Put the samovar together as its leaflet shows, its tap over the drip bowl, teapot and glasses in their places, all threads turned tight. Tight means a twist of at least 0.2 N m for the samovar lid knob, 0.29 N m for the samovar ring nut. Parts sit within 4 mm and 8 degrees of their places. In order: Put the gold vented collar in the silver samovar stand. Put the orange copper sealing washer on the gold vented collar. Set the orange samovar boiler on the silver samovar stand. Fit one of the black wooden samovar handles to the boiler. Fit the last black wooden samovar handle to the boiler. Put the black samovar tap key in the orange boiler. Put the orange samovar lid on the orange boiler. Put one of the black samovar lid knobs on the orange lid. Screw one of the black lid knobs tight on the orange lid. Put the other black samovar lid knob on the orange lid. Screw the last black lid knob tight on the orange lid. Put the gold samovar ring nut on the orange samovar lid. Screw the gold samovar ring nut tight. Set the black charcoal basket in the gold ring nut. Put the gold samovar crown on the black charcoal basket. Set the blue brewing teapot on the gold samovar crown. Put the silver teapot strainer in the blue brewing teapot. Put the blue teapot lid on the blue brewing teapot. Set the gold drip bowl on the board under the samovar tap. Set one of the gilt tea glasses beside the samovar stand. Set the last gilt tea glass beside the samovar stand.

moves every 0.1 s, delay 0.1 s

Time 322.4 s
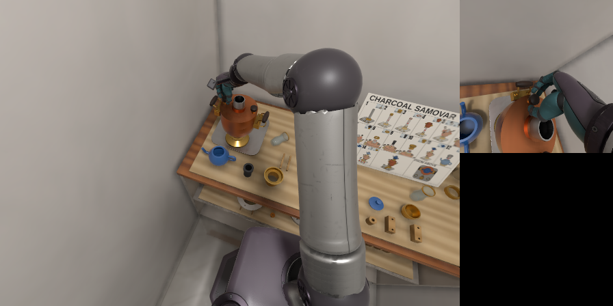C559 R500650404500600500450500587028t515525624i524569625m507569626r490540566l478539560e538551309

Rt500504500i500495500m500494500
R501499499500501500500t500499500i500494500m500499499
Rt500501500i500499500m500498499
Rt501510498i499496499m500494498r500500499l501500499
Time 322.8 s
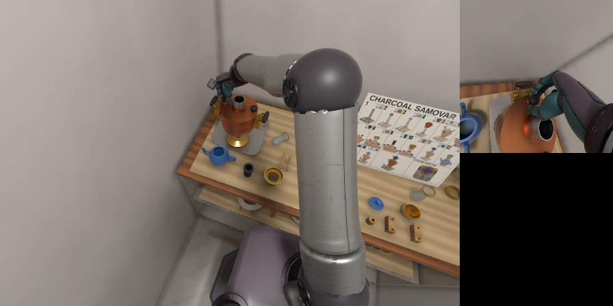C559 R500650404500600500451500587023t515526624i524563626m506565626r490540566l478539560e538552309

R501499498500506500500t502517495i499494497m500491497r500500497l501500497
R501500498500521500500
R501500498500537500500i499492498m499491497r500500497
R500500498500548499500t501515496r500500497l501500497e407516467
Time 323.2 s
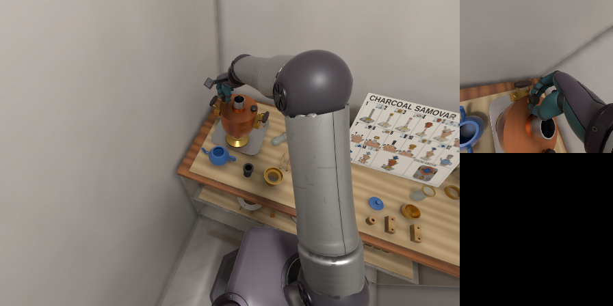C559 R500650404500600499462501593019t515529624i524563625m507564626r490540563l479539557e534551307

R501499498501552499500t501517495i498490497m499489496
R501499498501554499500t502519494i498489496m500488495r500500497
R501498498501555499500t502520494r500500497l500500498
R500498498501555499500l500500498
